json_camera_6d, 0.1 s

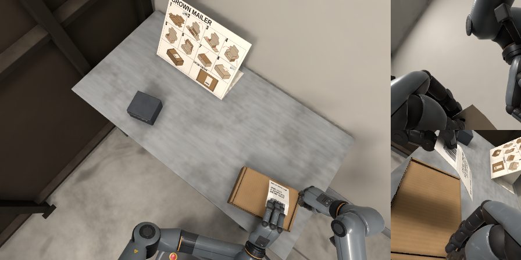R 400 273 848, 6 42 90, -63 -69 36, 0, tips 16 40 123, 24 52 125, 6 50 124, -13 51 121. L 270 256 763, 40 -75 52, -11 53 84, 0, tips 17 -42 122, 24 -53 124, 6 -55 124, -13 -51 120. Base. Camera 1827, 1 -31 -95
{"right": {"position": [0.400, 0.273, 0.848], "rotation": [-0.774, 0.593, -0.222, -0.630, -0.686, 0.364], "gripper": 0.000, "thumb": [0.016, 0.040, 0.123], "index": [0.024, 0.052, 0.125], "middle": [0.006, 0.050, 0.124], "ring": [-0.013, 0.051, 0.121]}, "left": {"position": [0.270, 0.256, 0.763], "rotation": [0.908, 0.396, -0.134, -0.107, 0.528, 0.842], "gripper": 0.000, "thumb": [0.017, -0.042, 0.122], "index": [0.024, -0.053, 0.124], "middle": [0.006, -0.055, 0.124], "ring": [-0.013, -0.051, 0.120]}, "base": [0.000, 0.000, 0.000]}

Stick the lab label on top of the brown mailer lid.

{"right": {"position": [0.400, 0.273, 0.848], "rotation": [-0.774, 0.593, -0.221, -0.630, -0.687, 0.364], "gripper": 0.000, "thumb": [0.017, 0.043, 0.123], "index": [0.024, 0.049, 0.124], "middle": [0.006, 0.050, 0.124], "ring": [-0.013, 0.051, 0.121]}, "left": {"position": [0.270, 0.256, 0.763], "rotation": [0.908, 0.396, -0.134, -0.106, 0.528, 0.843], "gripper": 0.000, "thumb": [0.020, -0.055, 0.117], "index": [0.023, -0.043, 0.120], "middle": [0.006, -0.052, 0.121], "ring": [-0.013, -0.051, 0.120]}, "base": [0.000, 0.000, 0.000]}
